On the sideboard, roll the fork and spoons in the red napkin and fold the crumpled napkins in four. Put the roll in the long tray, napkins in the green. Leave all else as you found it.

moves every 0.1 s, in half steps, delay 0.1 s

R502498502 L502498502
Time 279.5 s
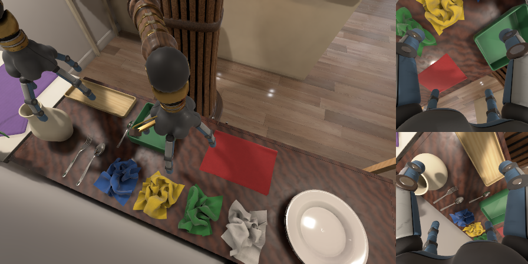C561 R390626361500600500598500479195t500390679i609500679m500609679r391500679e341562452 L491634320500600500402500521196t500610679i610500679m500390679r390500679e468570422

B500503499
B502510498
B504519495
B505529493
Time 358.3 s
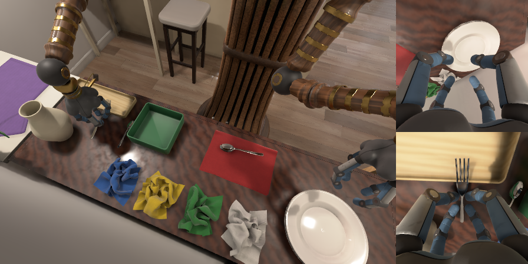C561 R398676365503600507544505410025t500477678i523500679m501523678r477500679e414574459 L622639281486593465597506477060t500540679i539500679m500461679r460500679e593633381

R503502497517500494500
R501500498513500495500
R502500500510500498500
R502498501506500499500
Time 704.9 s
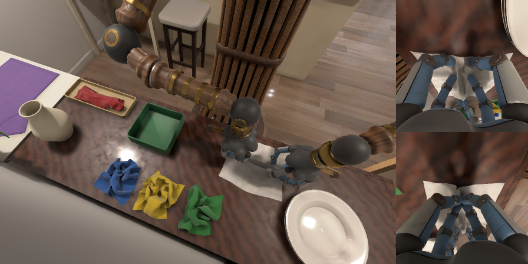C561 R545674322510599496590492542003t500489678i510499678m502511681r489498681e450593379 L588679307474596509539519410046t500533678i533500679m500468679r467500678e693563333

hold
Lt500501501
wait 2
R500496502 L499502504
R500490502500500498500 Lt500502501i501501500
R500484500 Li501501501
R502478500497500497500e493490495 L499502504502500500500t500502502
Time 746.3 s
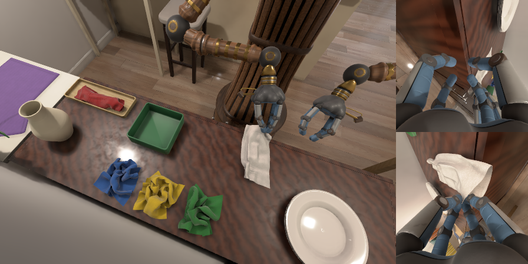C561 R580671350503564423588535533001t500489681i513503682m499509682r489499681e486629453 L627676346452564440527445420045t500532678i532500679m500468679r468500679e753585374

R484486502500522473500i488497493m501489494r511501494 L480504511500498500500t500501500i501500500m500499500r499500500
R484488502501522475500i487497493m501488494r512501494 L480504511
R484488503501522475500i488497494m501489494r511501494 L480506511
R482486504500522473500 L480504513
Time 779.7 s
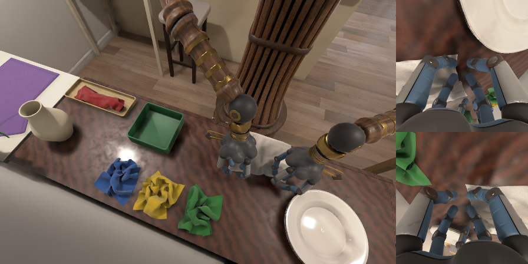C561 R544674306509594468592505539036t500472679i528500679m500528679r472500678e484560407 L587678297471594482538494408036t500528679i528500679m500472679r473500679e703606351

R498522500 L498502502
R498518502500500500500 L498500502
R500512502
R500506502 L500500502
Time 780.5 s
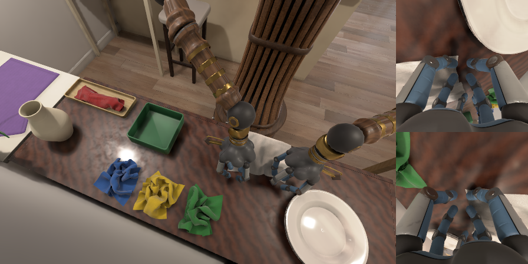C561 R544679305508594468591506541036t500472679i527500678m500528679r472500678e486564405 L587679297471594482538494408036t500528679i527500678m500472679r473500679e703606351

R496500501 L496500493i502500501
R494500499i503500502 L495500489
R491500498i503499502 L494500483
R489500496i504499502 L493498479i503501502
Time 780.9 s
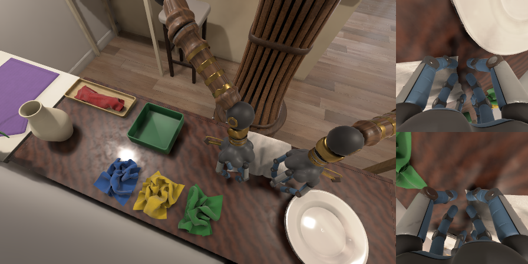C561 R543679305508594468591506541036t500472679i526501678m500528679r472500678e486565405 L586679295471594482538494408036t500528679i526499678m500472679r473500679e702606351

R487500497 L493498479i504501502
R487500497i505498502e502502500 L492500481
R487500497e502502500 L494500481
R487500495i506498502e505506497 L493500479
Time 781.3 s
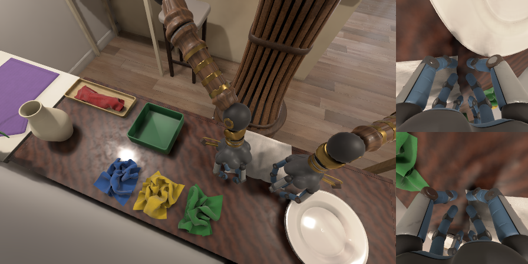C561 R540679304508594468591506541036t500472679i526501678m500528679r472500678e485564406 L585679290471594482538494408036t500528679i527500679m500472679r473500679e698605349

R487500495 L491500479i504501502
R487500497 L491500479
R492502500 L494500483i504501501
R494500499 L495500487
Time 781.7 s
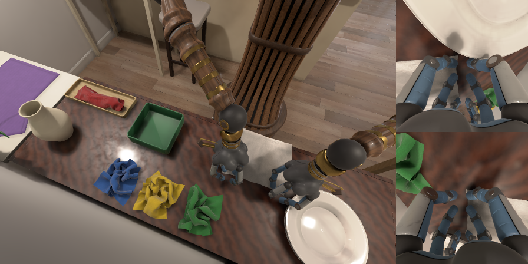C561 R537679302508594468591506541036t500472679i527500678m500528679r472500678e485564406 L583679285472594482538494408036t500528679i527500679m500472679r473500679e695603348

R496500499i506499503 L498502492i504501501
L499502496
R498502502 L500500498
R498502502
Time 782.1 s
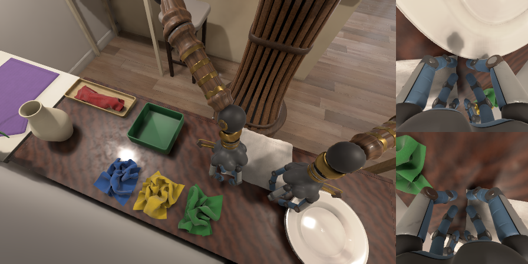C561 R536679302508594468591506541036t500472679i527500679m500528679r472500678e485565406 L582679283472594482538494408035t500527679i528500679m500472679r473500679e693602347

Ri506500503
hold
L502502502
Ri507499503 Lt500502501
hold
Li502501502
R500500502 L502498502t500502500
R500496502 L502496502
R500490502i507499503 L500492502t500502500
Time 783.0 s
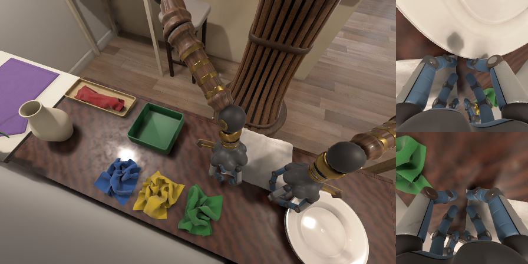C561 R536679302508594468591506541036t500472679i527500679m500528679r472500678e485565406 L582679283472594482538494408036t500528679i528500680m500472679r473500679e693602347

R501484506 L501484506
R505472515i504500501 L498470519t500500501i500500499
R513464530498500500500t500498500i499501499m500501500r498500501 L500462535498500500500t500501500i500499499m500498500r498500500e513488495
R521468549493500504500i497501498e484466512 L508470556492500502500i500499499
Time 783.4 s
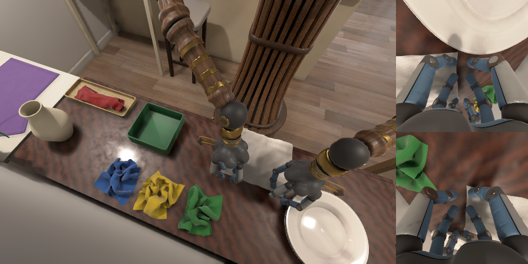C561 R537675304508594467591506541036t500472679i534499681m500528679r472500678e483562407 L582674285471594482538494408038t500529679i529501680m500472679r473500679e694602347

R530480563488502509500t500498500m500502500r497500500e481470517 L520480569486500503500i501499499m500497500r497500500
R536486568486502509500t500498500i499500499m500503500r497500500e483486516 L525488574482498504500t500501500i502500500r497500500
R538494571486502509500t500498500 L527494574482498502500t500502500i503500500m500497500r497500500
R536492568484502510500t500497500i502500499m500503500r497500500 L526494572482498502500t500503500i503500500m500497500r497500500
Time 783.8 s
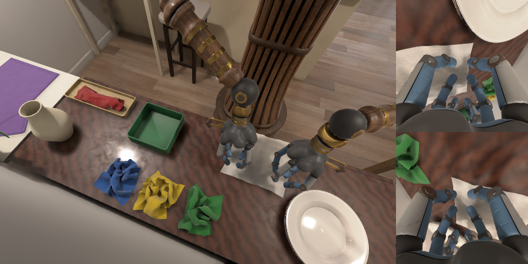C561 R544670317502591458591516539041t500469679i531500680m500530679r469500679e478556411 L587670300469591471539484409042t500531679i530500679m500470679r469500679e706604351

R536496568486502509500t500498500 L525496574482498504500
R534496568486502511500t500497500i504500500m500503500r497500500 L527492574482500504500t500503500i503500500m500497500r497500500
R534496570484502512500i503500500 L527494576482498502500
R536494570484502510500t500497500i504500500m500504500r496500500 L527494574482498502500t500503500i504500500m500496500r496500500
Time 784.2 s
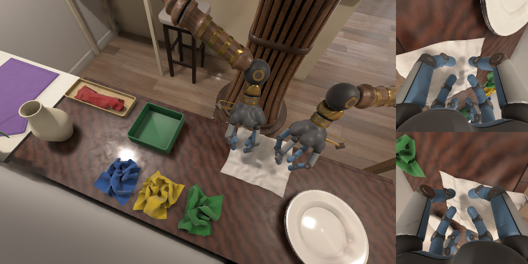C561 R551669332494585448590527534048t500466679i534500679m500533679r466500679e475560415 L593668315467584457541472413048t500534679i534500679m500466679r466500679e717611360

R538494569486502509500i502500500r498500500e509528494 L527494574484498503500m500497500
R536496570486502511500t500496500i504500500m500504500r496500500 L527494574482498504500t500504500i504500500m500496500r496500500
R536496568484502512500t500498500i502500500r498500500 L527496574482498502500t500502500i502500500m500498500r498500500
R532504562484502512500t500497500i503500500m500503500r497500500 L525506568482498502500t500503500i503500500m500497500r497500500
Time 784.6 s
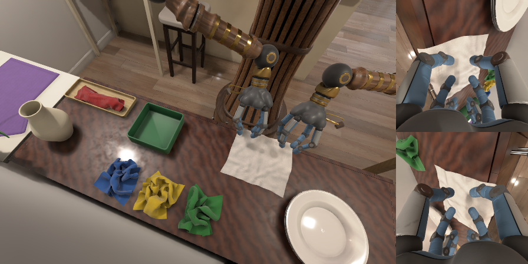C561 R559667347488577438588538529055t500462679i537500679m500537679r463500679e477567415 L599667332466576446543461419056t500538679i538500679m500462679r462500679e726616370

R529514557486502511500 L521516559482500502500
R525528548486500511500 L517530547484500500500
R519538539486500511500 L515538538484500500500
R518542535489500513500 L514542534484500500500e512524534
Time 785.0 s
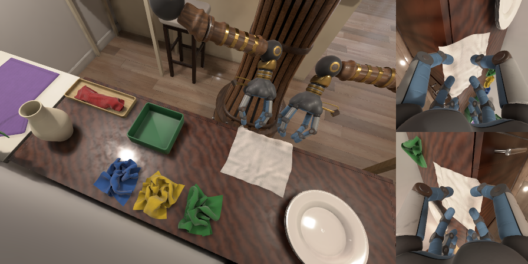C561 R565671358481568429585548524060t500460679i539500679m500539679r461500679e483578412 L603671343465568435544451425060t500540679i540500679m500460679r460500679e731621379

R518542533489500513500 L514542534484500502500
R512540524490500508500 L510538525488500501500
R507536515495500505500 L503536514
R502530508498500502500e515516495 L499530506
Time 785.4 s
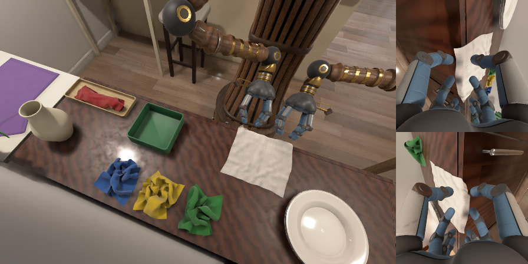C561 R568680363477561424581556520060t500460679i539500679m500540679r461500679e491591409 L606680349465560429544444430060t500540679i540500679m500460679r460500679e733626386

R498524502 L500524500500500500500
R498516500 L500516500
R500508502 L500508502
L500502502
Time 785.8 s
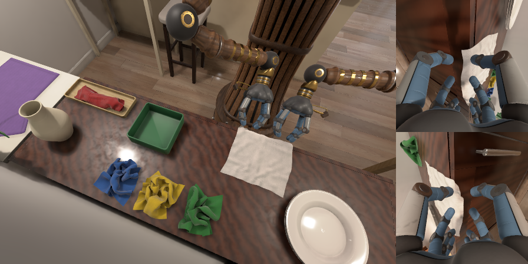C561 R568685364476560424580556520060t500460679i539500679m500540679r461500679e494594408 L606685349464560429544444430060t500540679i540500679m500460679r460500679e733627386

hold
hold
R500500498 L498500498
R499500494 L495500497
R500502490 L494500493
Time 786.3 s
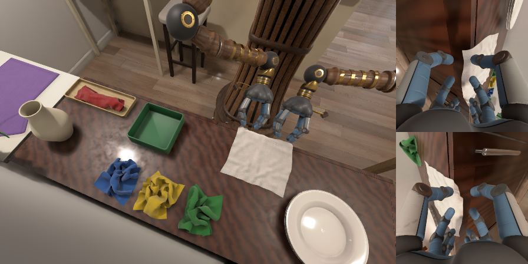C561 R568685363476561424580556520060t500460679i539500679m500540679r461500679e494594408 L606685348465560429544444430060t500540679i540500679m500460679r460500679e732627386

R499504486 L493502487
R498506482 L490502484
R497504478 L490502482
R495502479 L491500479
